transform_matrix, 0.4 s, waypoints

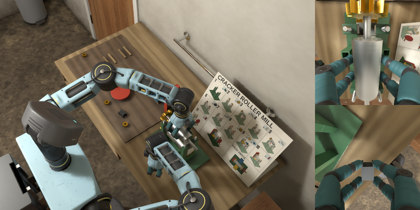R 368 -80 919, 0 0 -100, -79 -61 0, 17, tips 19 -16 130, 19 17 131, -19 17 130, -19 -16 130. L 524 -23 993, 0 1 -100, 100 2 0, 42, tips 19 28 130, 19 -30 131, -19 -30 131, -19 29 131. Base. Camera 75 -507 2119, 32 47 -82, 82 -58 -1
right matrix: 0.612 -0.791 0.003 0.368 -0.791 -0.612 0.001 -0.080 0.001 -0.003 -1.000 0.919; gripper: 0.017; thumb: 0.019 -0.016 0.130; index: 0.019 0.017 0.131; middle: -0.019 0.017 0.130; ring: -0.019 -0.016 0.130
left matrix: -0.015 1.000 0.000 0.524 1.000 0.015 0.007 -0.023 0.007 0.000 -1.000 0.993; gripper: 0.042; thumb: 0.019 0.028 0.130; index: 0.019 -0.030 0.131; middle: -0.019 -0.030 0.131; ring: -0.019 0.029 0.131
base: 0.000 0.000 0.000

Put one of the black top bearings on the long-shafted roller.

right matrix: 0.612 -0.791 0.004 0.367 -0.791 -0.612 0.000 -0.080 0.003 -0.003 -1.000 0.919; gripper: 0.002; thumb: 0.019 0.004 0.121; index: 0.019 -0.017 0.111; middle: -0.019 -0.014 0.113; ring: -0.019 0.014 0.114
left matrix: -0.015 1.000 0.002 0.523 1.000 0.015 0.011 -0.023 0.011 0.002 -1.000 0.978; gripper: 0.027; thumb: 0.019 0.001 0.119; index: 0.019 0.014 0.109; middle: -0.019 0.014 0.109; ring: -0.019 -0.014 0.109
